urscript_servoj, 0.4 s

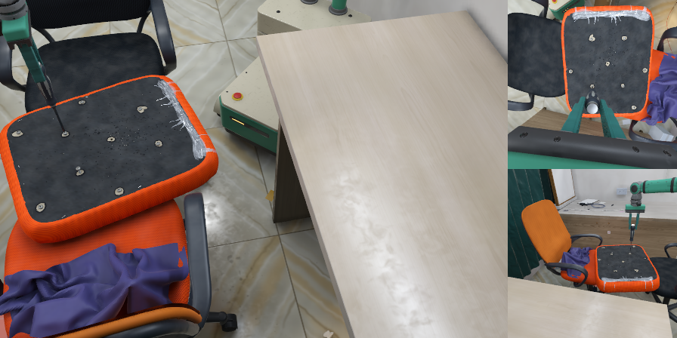R joints 39 85 -96 57 89 -82 -123, 797 -163 869, 0 0 -100, 63 78 0, 35. Camera 1284 775 1684, -51 -33 -79, -55 83 1
servoj([0.6808, 1.4783, -1.6741, 0.9875, 1.5471, -1.4336, -2.1498])
rq_move(186)

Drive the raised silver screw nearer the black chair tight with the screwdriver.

servoj([0.6779, 1.4680, -1.6750, 0.9789, 1.5411, -1.4276, -2.0753])
rq_move(204)
